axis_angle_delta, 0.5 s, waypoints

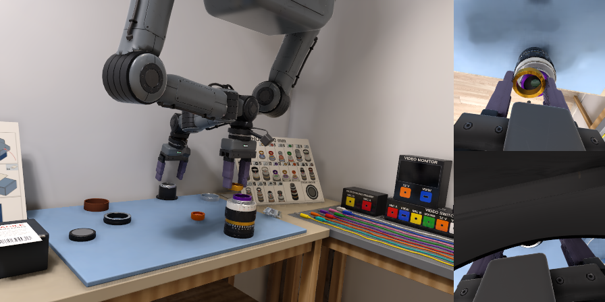R 491 -95 93, 25 -1 -97, -2 -100 0, 82. L 86 -37 153, 0 1 -100, -1 -100 -1, 47. Base. Camera -604 655 334, 73 -68 -10, -68 -73 9

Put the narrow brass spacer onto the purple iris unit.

right position: -0.1 0.0 0.0; rotation: 0.40 -0.77 0.50 0.1
left position: -1.9 -1.3 -0.7; rotation: -0.57 0.80 -0.20 0.2; gripper: 3.4
base: 0.0 0.0 0.0
